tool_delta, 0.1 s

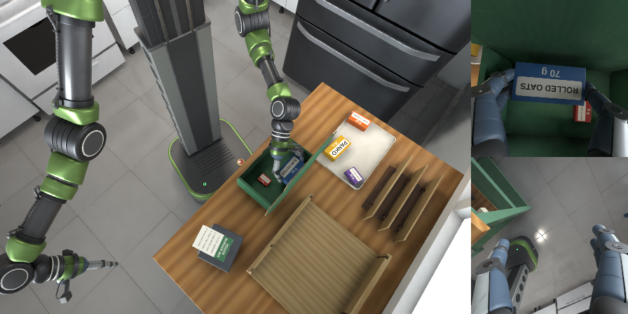R -452 902 8, -1 100 -8, -96 -3 -28, 126, tips 0 -75 146, 12 74 147, -12 74 147. L 204 922 359, 39 85 -35, -67 0 -74, 99, tips 0 59 146, 12 -57 147, -12 -58 147. Base. Camera 993, 0 92 40, 100 0 0

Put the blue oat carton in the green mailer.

R500500500500500500500 L481499533500500500485t500493501i500508501m500506501 B500500500
